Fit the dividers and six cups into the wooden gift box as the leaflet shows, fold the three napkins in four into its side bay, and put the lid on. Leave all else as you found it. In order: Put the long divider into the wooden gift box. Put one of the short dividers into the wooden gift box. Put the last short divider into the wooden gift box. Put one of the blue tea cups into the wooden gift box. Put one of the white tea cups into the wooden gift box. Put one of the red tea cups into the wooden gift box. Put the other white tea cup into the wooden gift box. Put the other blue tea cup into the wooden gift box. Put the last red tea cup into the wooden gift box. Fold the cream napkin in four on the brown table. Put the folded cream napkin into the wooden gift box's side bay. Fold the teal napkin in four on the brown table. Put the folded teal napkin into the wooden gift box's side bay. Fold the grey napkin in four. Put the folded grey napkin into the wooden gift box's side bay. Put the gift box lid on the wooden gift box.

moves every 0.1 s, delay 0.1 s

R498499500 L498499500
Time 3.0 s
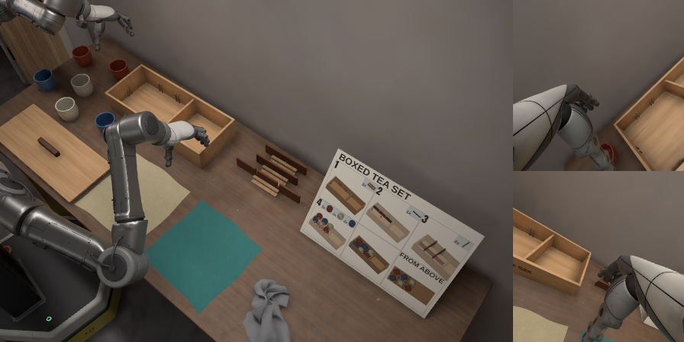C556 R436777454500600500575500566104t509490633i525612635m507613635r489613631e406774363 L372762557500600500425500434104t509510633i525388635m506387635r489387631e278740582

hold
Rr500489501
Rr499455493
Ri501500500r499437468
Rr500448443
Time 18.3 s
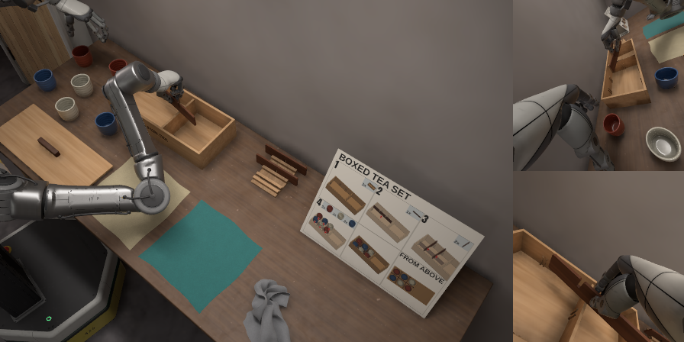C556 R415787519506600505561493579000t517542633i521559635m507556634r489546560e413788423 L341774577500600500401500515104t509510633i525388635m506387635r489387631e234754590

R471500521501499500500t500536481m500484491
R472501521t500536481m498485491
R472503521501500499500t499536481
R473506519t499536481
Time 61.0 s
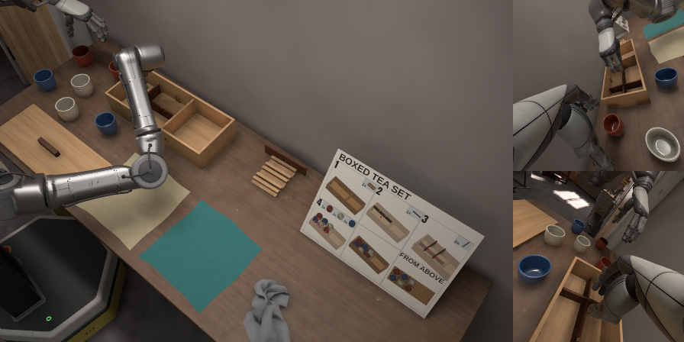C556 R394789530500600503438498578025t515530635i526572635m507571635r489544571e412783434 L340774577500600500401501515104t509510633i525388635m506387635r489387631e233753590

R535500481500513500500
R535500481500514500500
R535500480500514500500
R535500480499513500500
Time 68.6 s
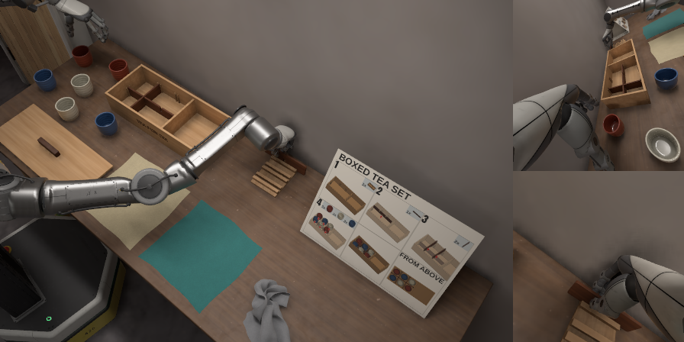C556 R507813478499600499561501579001t517539635i525557635m507556635r489544564e416775421 L341774577500600500401500515104t509510633i525388635m506387635r489387631e233753590

R497489501t501514495
R497487501t501514495m499493496r500501498
R497486500t501514495
R497485500t501514496r500501499
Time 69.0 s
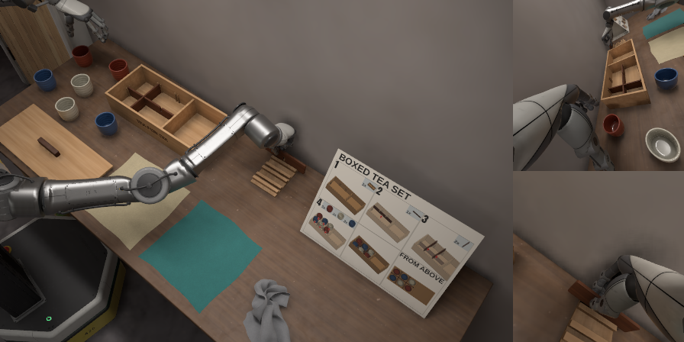C556 R507809479499600499561501579001t517539635i525557635m507556635r489545561e416773421 L341773577500600500401500515104t509510633i525388635m506387635r489387631e233753590

R496485499t501514496
R495486498t501514496
R495488497t501514496m499492496
R496490497t501513496
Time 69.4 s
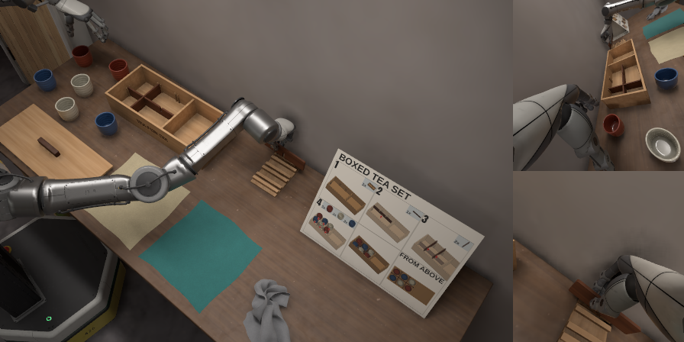C556 R506804478499600499561501579001t517540635i525558635m507557635r489546560e416771419 L341774577500600500401500515104t509510633i525388635m506387635r489387631e233753590

R496492498t501513496
R497494498t501514495i499496499
Rt501514495
R498498500t501513496
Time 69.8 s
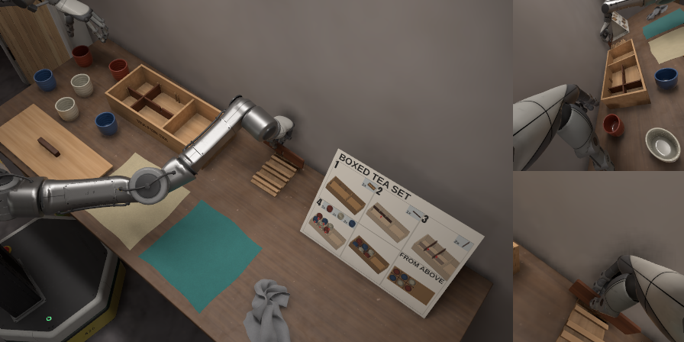C556 R506801478499600499561501579001t517540635i525559635m507557635r489546560e416770418 L341774577500600500401500515104t509510633i525388635m506387635r489387631e233753590

Rt500513496i499495498
Rt500513496
Rt500513495
Rt500514496
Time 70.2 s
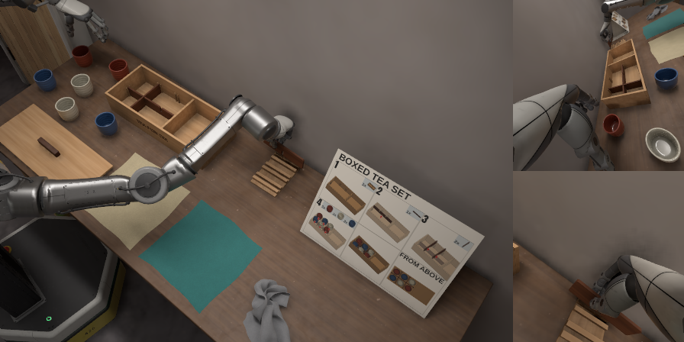C556 R505801478499600499561501579001t517540635i525558635m507556635r489546560e416770419 L341774577500600500401500515104t509510633i525388635m506387635r489387631e233753590

R497499499t500514496
R496499499t500514496i499496499
Rt500514496
Rt500513495
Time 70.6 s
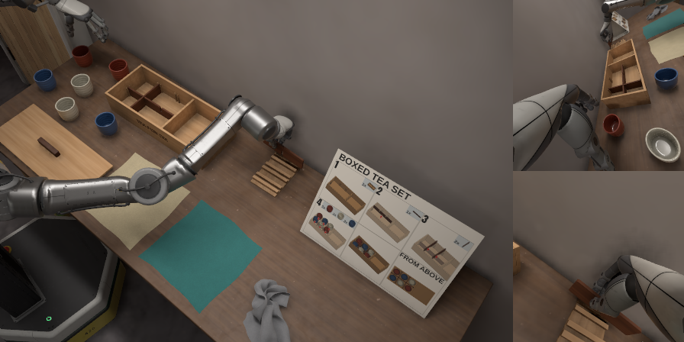C556 R505801478499600499561501579001t517540635i525559635m507557635r489546560e416771418 L341774577500600500401500515104t509510633i525388635m506387635r489387631e233753590

Rt500513495
R498498500t500513495
R495495499500499500500t500513495
R491492497500498500500t500513495
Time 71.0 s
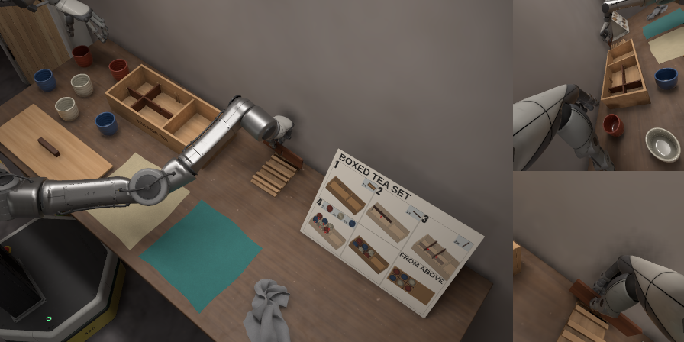C556 R505801478499600499561501580001t517540634i525558635m507556635r489546560e416771417 L341774577500600500401500515104t509510633i525388635m506387635r489387631e233753590

R486487494500497500500t500513496e501500485
R481482492500496500500t500513496e502499480
R478479491500495500500t500513496e500499478
R476478492501495501500t500513496
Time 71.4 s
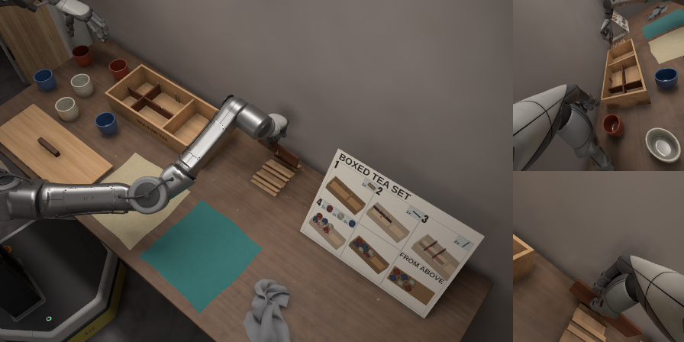C556 R497794475500600499556501583001t517540634i525558635m507556635r489546560e417771407 L341773577500600500401500515104t509510633i525388635m506387635r489387631e233753590

R475480494501494501500t500513496
R474484498500493501500t500513496
R474487502500490501500t500513496
R472491506500487501500t500513496
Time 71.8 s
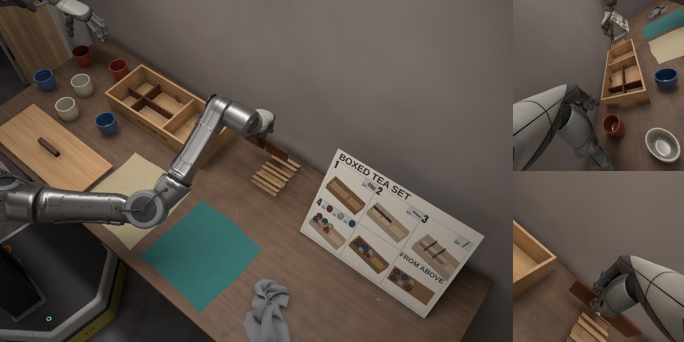C556 R488787474500600499548501588001t517540634i525558635m507556635r489546560e416771399 L341774577500600500401500515104t509510633i525388635m506387635r489387631e233753590

R471495510501485501500t500513496
R470497513501484501500t499513496
R470498515500484501500t499513496
R470499515500485501500t499513496
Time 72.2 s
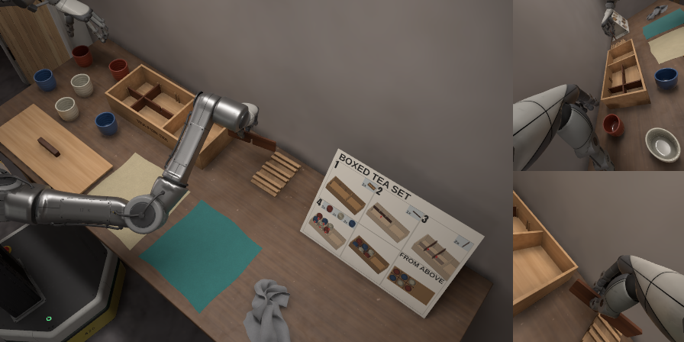C556 R474786480500600500525501597001t517540635i525558635m507556635r489546560e416773398 L341774577500600500401500515104t509510633i525388635m506387635r489387631e233753590

R469500515501485501500t499513495m499492495
R469500515501484501500t499513495
R470499515500484501500t499513496
R470499516500485501500t499513496m500492496
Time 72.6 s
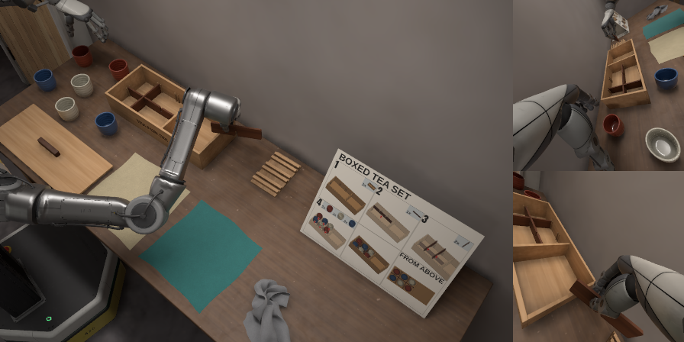C556 R463786485499600500505500600001t517539634i525558635m506556634r489546560e416775400 L341774577500600500401500515104t509510633i525388635m506387635r489387631e233753590

R469499516501485501500t499513496
R469499515501484501500t499514496
R470499515500484501500t499514496i500497499
R470499515500485501500t499514496m498492496
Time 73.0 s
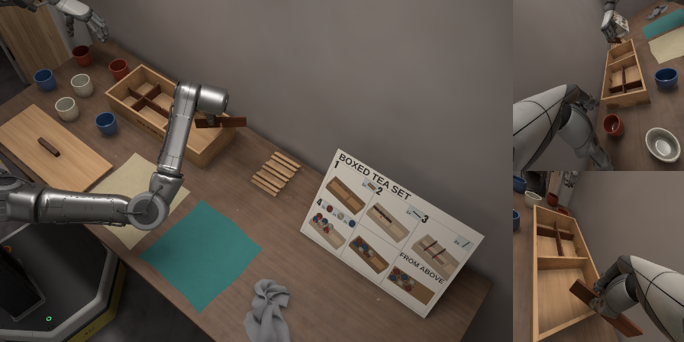C556 R450786492499600500482499598001t517539635i525558635m508556635r489546560e416776405 L341774577500600500401500515104t509510633i525388635m506387635r489387631e233753590

R470500515501485500500t499513496
R470499515501485500500t499513496
R470499515500485501500t499513496
R470499514500485501500t499513495
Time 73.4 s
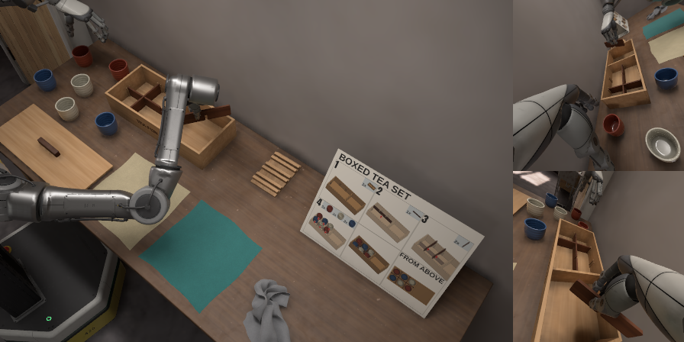C556 R436786500499600500457499591001t517540635i526559635m506556635r489546560e416778411 L341774577500600500401500515104t509510633i525388635m506387635r489387631e233753590

R470500515501485501500t499513495
R470500515501485501500t499513495i499496498
R470499514500485500500t499513496
R470498514500485500500t499513496
